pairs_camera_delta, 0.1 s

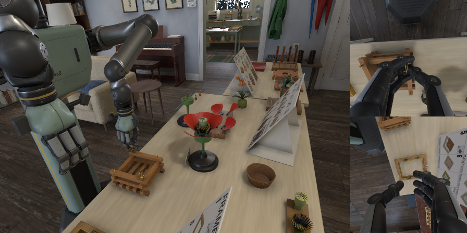R -247 97 460, 7 88 47, 85 19 -48, 20, tips 0 -20 145, 23 18 147, 0 18 146, -23 18 147. L -182 117 855, 7 88 47, 55 -43 72, 0, tips 0 3 143, 23 3 143, 0 -8 147, -23 4 144. Base. Camera 607, -7 -88 -48

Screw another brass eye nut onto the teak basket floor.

R: position x=+0 y=+0 z=+0 grip=+1 thumb thumb_x=+0 thumb_y=+1 thumb_z=+0 index index_x=+0 index_y=+0 index_z=+0 middle middle_x=+0 middle_y=+0 middle_z=+0 ring ring_x=+0 ring_y=+0 ring_z=+0 | L: position x=+1 y=+2 z=-1 rotation rx=+2.8 ry=+25.5 rz=+13.5 thumb thumb_x=+0 thumb_y=-10 thumb_z=-5 index index_x=+0 index_y=+0 index_z=+0 middle middle_x=+0 middle_y=+12 middle_z=-4 ring ring_x=+0 ring_y=-1 ring_z=+0 | base forward=+0 left=+0 turn_left=+0.0
